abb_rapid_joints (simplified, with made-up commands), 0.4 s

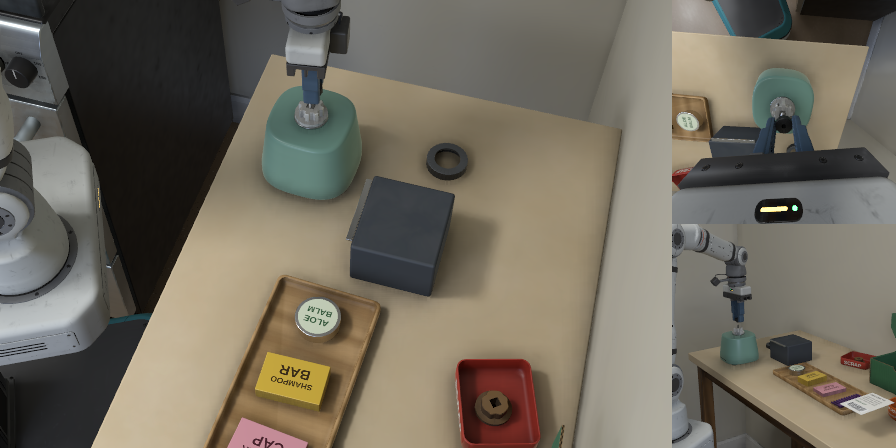R joints -2 5 104 0 70 -159, 497 13 160, 0 1 -100, 33 94 1, 23. Torso joints 385. Camera 347 -834 1077, 12 56 -82, 98 -20 0
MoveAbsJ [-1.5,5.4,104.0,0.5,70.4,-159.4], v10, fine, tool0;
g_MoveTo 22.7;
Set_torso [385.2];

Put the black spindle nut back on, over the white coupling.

MoveAbsJ [-1.6,5.0,104.7,-0.1,70.1,-165.3], v20, fine, tool0;
g_MoveTo 0.4;
